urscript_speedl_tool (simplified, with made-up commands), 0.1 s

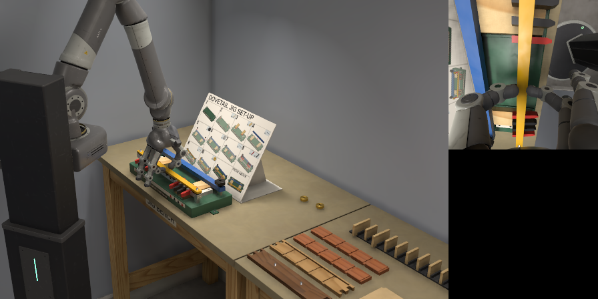R -201 968 2007, 6 100 4, -81 7 -58, 12, tips 0 -20 158, 30 98 176, 0 16 160, -30 98 175. Base. Camera 1053, 0 40 91, 100 0 0

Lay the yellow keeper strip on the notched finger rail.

speedl(in_tool([0.003, 0.003, 0.016, 0.00, 0.00, 0.00]), a=5)
rq_move(255)
set_thumb([0.000, 0.000, 0.000])
set_index([0.000, 0.000, 0.000])
set_middle([0.000, 0.000, 0.000])
set_ring([0.000, 0.000, 0.000])
set_base([0.000, 0.000, 0.00])
